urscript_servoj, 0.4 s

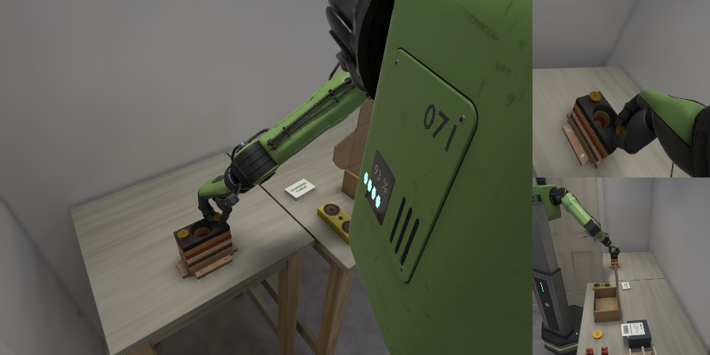R joints -42 56 114 -50 83, 294 -428 123, 2 -1 -100, 81 -58 2, 13, tips 16 34 123, 23 62 124, 6 64 124, -10 41 65. Torso joints 930. Base. Camera 212 136 686, -5 -78 -62, -100 8 -2
servoj([-0.7399, 0.9769, 1.9891, -0.8668, 1.4443])
rq_move(220)
set_thumb([0.016, 0.034, 0.123])
set_index([0.023, 0.062, 0.124])
set_middle([0.006, 0.064, 0.124])
set_ring([-0.010, 0.041, 0.065])
set_torso([0.930])
set_base([0.000, 0.000, 0.0000])

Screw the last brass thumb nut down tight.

servoj([-0.7207, 0.9543, 1.9911, -0.9099, 1.4577])
rq_move(255)
set_thumb([0.018, 0.059, 0.113])
set_index([0.022, 0.050, 0.121])
set_middle([0.006, 0.050, 0.120])
set_ring([-0.010, 0.041, 0.060])
set_base([0.000, 0.000, 0.0002])
